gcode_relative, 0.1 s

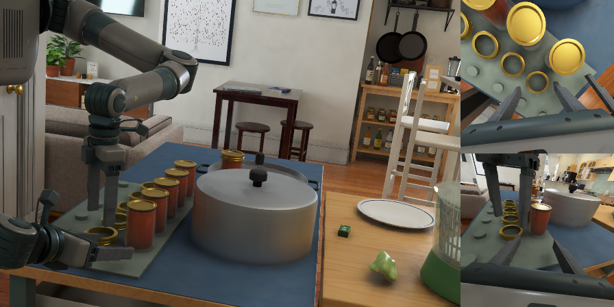R 652 -90 41, -5 94 -34, 100 5 0, 86. L 560 -31 72, 0 1 -100, 93 -37 0, 86. Base. Camera 1390 -832 535, -51 82 -25, 83 55 10

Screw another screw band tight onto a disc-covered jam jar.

T2 G91 G1 X0.2 Y0.8 Z-0.1
